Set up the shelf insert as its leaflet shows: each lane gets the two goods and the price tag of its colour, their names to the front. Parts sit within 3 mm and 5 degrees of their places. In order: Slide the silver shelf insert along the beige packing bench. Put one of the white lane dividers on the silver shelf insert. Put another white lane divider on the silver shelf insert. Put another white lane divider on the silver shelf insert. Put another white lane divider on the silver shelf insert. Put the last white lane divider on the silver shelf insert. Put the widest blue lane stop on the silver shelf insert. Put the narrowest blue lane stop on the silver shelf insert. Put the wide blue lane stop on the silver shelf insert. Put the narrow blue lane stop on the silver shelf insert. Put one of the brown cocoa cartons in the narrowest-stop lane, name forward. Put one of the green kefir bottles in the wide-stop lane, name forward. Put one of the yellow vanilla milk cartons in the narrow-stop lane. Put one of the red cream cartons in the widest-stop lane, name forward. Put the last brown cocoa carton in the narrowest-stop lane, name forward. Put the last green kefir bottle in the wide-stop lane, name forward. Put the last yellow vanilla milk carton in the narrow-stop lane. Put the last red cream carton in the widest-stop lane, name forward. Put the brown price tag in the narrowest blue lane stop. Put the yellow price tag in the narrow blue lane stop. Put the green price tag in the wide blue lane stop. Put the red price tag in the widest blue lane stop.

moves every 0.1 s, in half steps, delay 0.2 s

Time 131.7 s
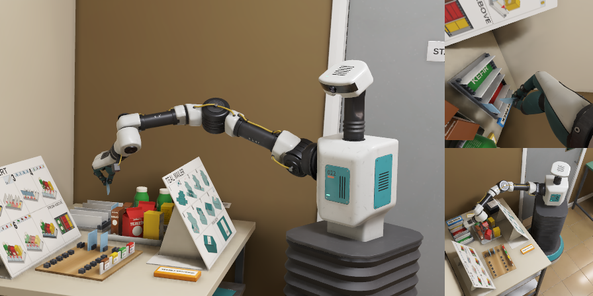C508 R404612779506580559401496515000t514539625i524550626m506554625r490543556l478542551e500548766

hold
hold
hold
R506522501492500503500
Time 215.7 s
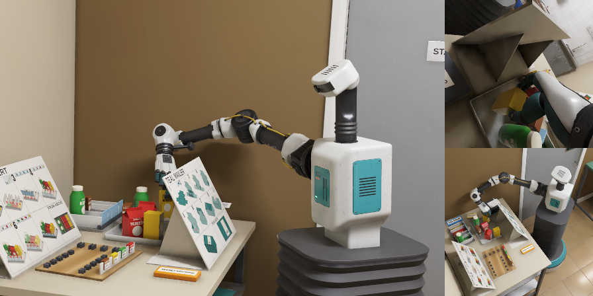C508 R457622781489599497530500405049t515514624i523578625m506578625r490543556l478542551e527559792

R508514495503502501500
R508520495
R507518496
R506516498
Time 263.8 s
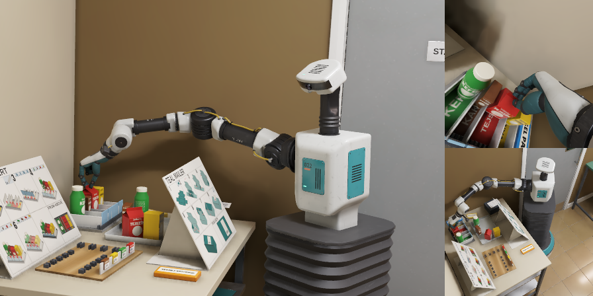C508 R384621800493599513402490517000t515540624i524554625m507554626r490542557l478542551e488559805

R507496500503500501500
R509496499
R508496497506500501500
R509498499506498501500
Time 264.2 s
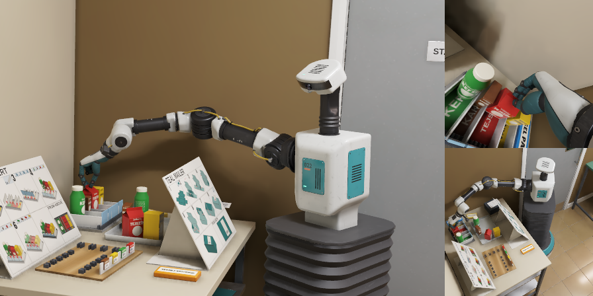C508 R384621800493599515402490517000t515540624i524554625m507554626r490542557l478542551e488559805

R509504499
R507508500501500502500
R506508498
R506506498
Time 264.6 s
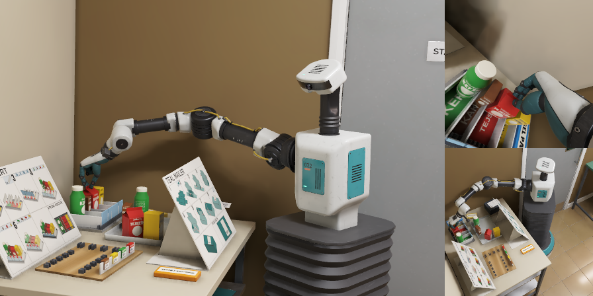C508 R384622800492598517402489516000t515540624i524554625m507554626r490542557l478542551e489559805

R506504498
R507500500
R507498500
R507498500
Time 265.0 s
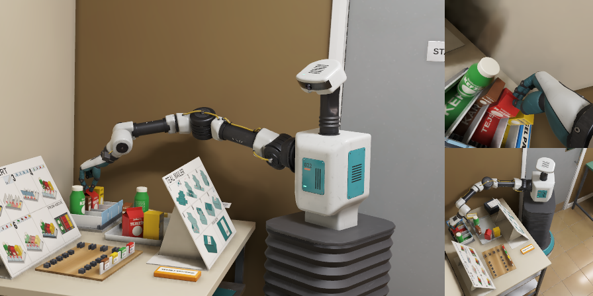C508 R384625800492598517402489516000t515540624i524554625m507554626r490542557l478542551e488559805

R507500500
R506500498
R506502498
R506504498
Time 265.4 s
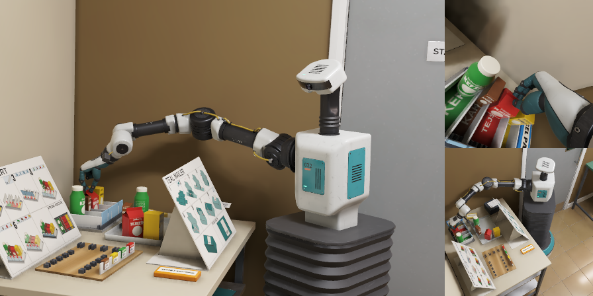C508 R384625800491598517402488516000t515540624i524554625m507554626r490542557l478542551e488560805

hold
hold
Rt501517494i498494498m498491496r500501499
Rt501513496i499495499m499492497
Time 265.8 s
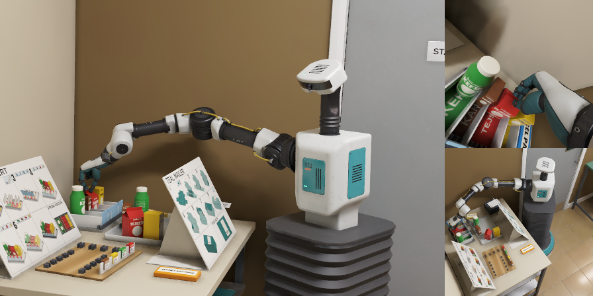C508 R384625800491598517402488516000t515540624i524554625m507554626r490542557l478542551e488559804

Rt501510497i499496499m499494497
Rt501508497i500497499
R509504499t501507498m499495498
Rt501506498i500498499r500499501
Rm500496498l501499501
Rt501505498r500499502l501499502
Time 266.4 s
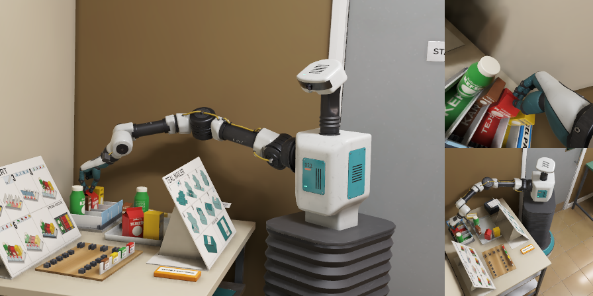C508 R384625800491598517402488516000t515540625i524555625m506555626r490543556l478542551e488560804

R507500500t501505499r500499502
R506496498500500500500i499498500r500499502l500499502
Rr500500502
Rl500500502
R507496500t500505498r500500501
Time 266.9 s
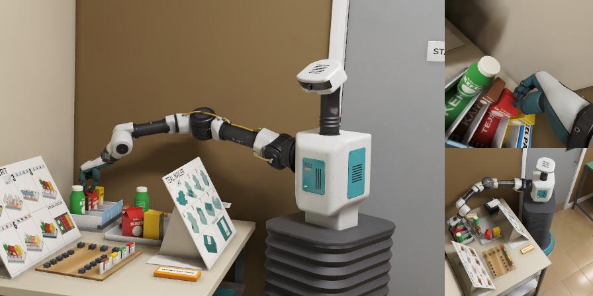C508 R384625800491598517402488516001t515539625i524555625m507555626r490541559l479541553e488560805

Ri500498499l501500501
Rt500504499
R506498498t500503499m500497499
Rt500501500i500499500m500499500l499500500
Rt500499500i500501500m500501500
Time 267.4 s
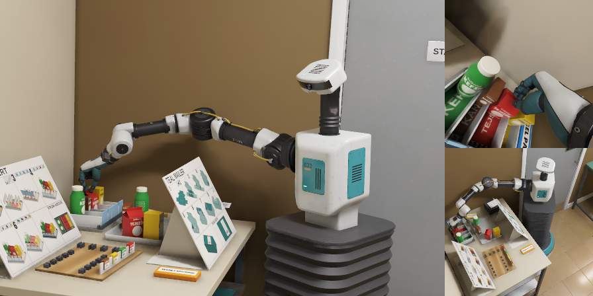C508 R384625800491598517402488516001t515539625i524555625m507555626r490541561l479540555e488560805

Rt500497500i500503500m500503500
Rt500495500i500505500m500505500
Rt500492500i500507500m500507500r500500502l501500501
Rt500493499i500504500m500504499r500499503l501500502
Rt500497500r500498503
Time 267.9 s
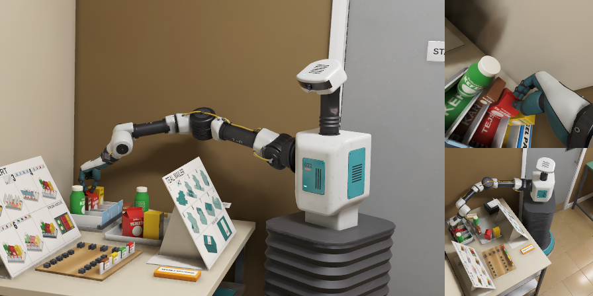C508 R384626800491598517402488516006t515537625i524558626m507558626r490541561l478540555e488560805

R507492500t500501500i500499500r500499503l500500502
R507472500
R507456500
R507464500r500500501l501500501
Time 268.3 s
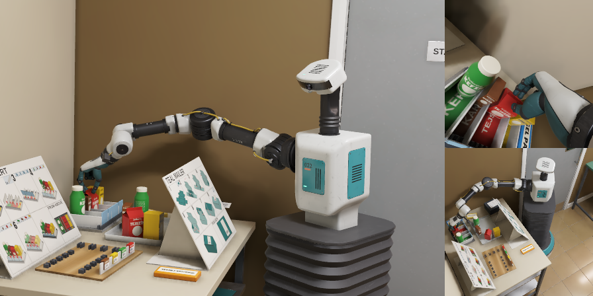C508 R384625800491598517402488516015t515532625i524562626m507562625r490540565l478540558e488559805

hold
Rl500499501
R504496500l500499501
hold
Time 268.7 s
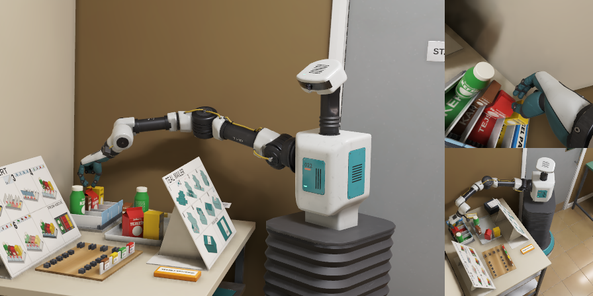C508 R384620800491598517402488516014t515533625i524561626m507562625r490540566l479540559e489559806

hold
R520486475502498496500t500494500i500506500m500505500
R537478450506494494500t500486500i500514500m500513500
R550472433509492492500
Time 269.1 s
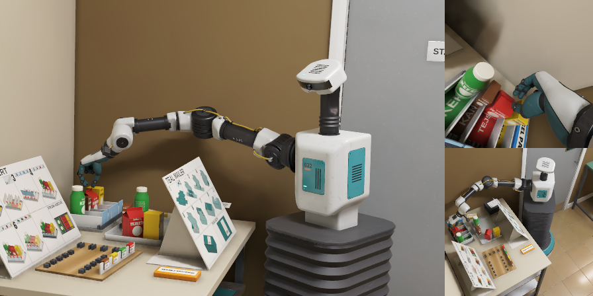C508 R384620800491598517402488516014t515533625i524561626m507562625r490540566l478539560e489559806

R554474425511490491500
R555478420511490491500
R556486417509490492500
R555492415508488495500
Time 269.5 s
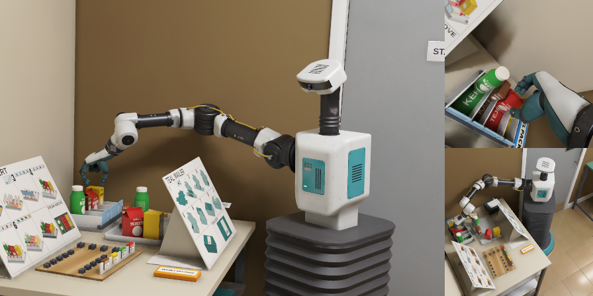C508 R392615788495597523401493510040t515520625i524575626m507574625r490540566l478539560e491555807

R555498415508486495500
R555500415508486495500
R556500417507488496500
R554500418507488496500
